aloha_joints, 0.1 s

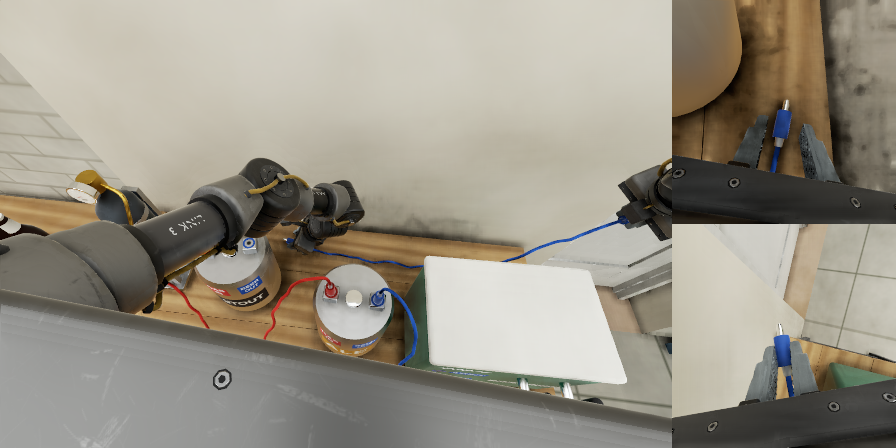R joints 103 59 -119 109 -71 -25 21, 524 -486 1098, 32 -29 -90, -86 -49 -15, 15. L joints 59 -8 -130 37 -69 -18 54, 517 208 791, 13 54 -83, 99 -16 5, 36. Torso joints 916. Base. Camera 117 12 1598, 50 9 -86, 18 -98 0
[1.032, -0.144, -2.274, 0.654, -1.212, -0.321, 0.935, 0.33, 1.801, 1.027, -2.078, 1.905, -1.242, -0.433, 0.369, 0.14, 0.916, 0.000, 0.000, 0.000]

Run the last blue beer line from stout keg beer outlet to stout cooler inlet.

[0.997, -0.147, -2.242, 0.580, -1.188, -0.347, 0.868, 0.33, 1.801, 1.027, -2.078, 1.905, -1.241, -0.433, 0.369, 0.00, 0.917, 0.000, 0.000, 0.000]
